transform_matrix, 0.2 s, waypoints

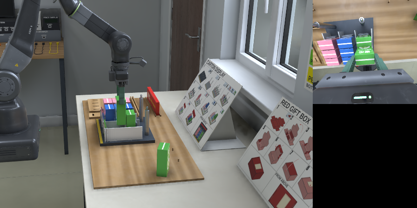R 492 -8 988, 0 0 -100, -1 -100 0, 55. Base. Camera 285 -1617 1575, 20 92 -35, 98 -20 2
matrix: 1.000 -0.009 0.000 0.492 -0.009 -1.000 -0.004 -0.008 0.000 0.004 -1.000 0.988; gripper: 0.055
base: 0.000 0.000 0.000

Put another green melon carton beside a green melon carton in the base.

matrix: 1.000 -0.009 0.000 0.491 -0.009 -1.000 -0.004 -0.008 0.001 0.004 -1.000 0.950; gripper: 0.045
